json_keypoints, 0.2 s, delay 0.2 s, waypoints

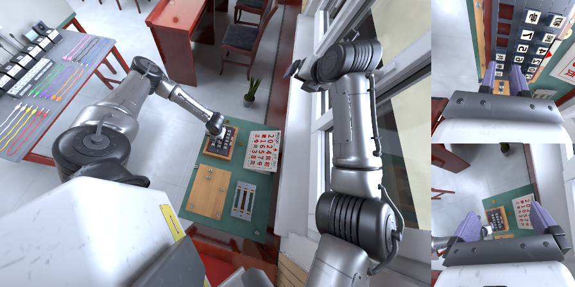R 633 206 517, 35 45 -82, 57 -80 -19, 94. L 372 330 127, 0 0 -100, 62 -78 0, 28. Base. Head 57 68. Camera 191 48 876, 20 31 -93, 84 -54 0
{"right": {"points": [591.0, 151.7, 616.1, 599.9, 251.1, 528.5, 665.3, 160.5, 506.3]}, "left": {"points": [371.6, 330.4, 247.3, 386.8, 311.6, 127.3, 356.9, 349.3, 127.3]}, "base": [0.0, 0.0, 0.000], "head": [0.998, 1.188]}

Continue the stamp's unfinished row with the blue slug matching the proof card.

{"right": {"points": [591.4, 151.6, 617.2, 600.2, 251.0, 529.4, 665.3, 160.1, 507.1]}, "left": {"points": [320.8, 233.3, 247.3, 330.6, 210.6, 127.4, 310.8, 254.5, 127.2]}, "base": [-0.3, -0.4, 0.000], "head": [0.990, 1.187]}
